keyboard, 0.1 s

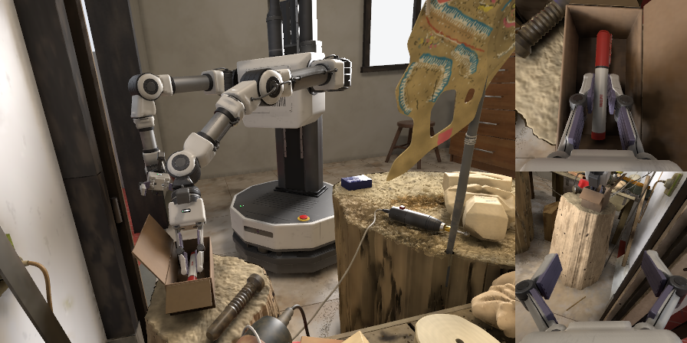R -333 319 895, 38 9 -92, -87 -29 -39, 96. L -157 344 518, 12 77 -63, -98 1 -18, 16. Camera 383, -2 29 96, 100 7 0

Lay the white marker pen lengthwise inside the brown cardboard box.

L> f5 x3
